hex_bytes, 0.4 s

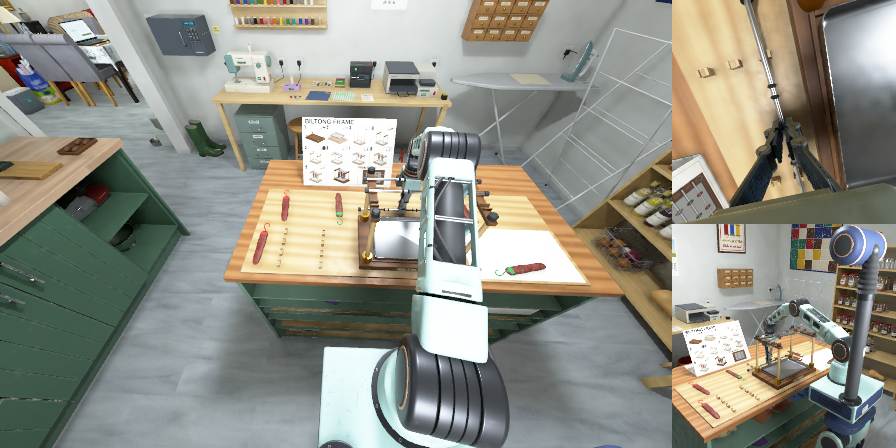R 278 682 665, 0 100 -1, -3 -1 -100, 6. Base. Camera 718, 0 76 65, 100 0 0

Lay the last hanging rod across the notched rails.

7E57F45E281781580FFF6800800800
